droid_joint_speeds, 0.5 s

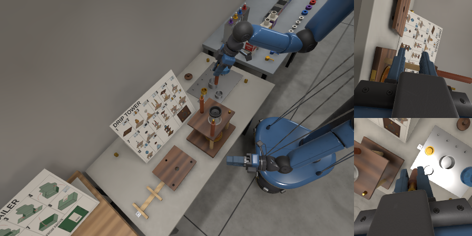R joints -19 18 101 -4 -96 8, 585 -58 282, 39 6 -92, 17 -99 1, 18. L joints 27 -10 67 129 -36 -49, 497 315 100, 99 0 -13, 13 0 99, 30. Torso joints 763. Base. Camera 587 598 988, 18 -47 -86, -98 -15 -12

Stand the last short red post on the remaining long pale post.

[-0.45, 0.12, 0.03, -0.12, -0.19, 0.28, 1.00, 0.00, 0.00, 0.00, 0.00, 0.00, 0.00, 0.68, 0.000, 0.000, 0.000, 0.000]
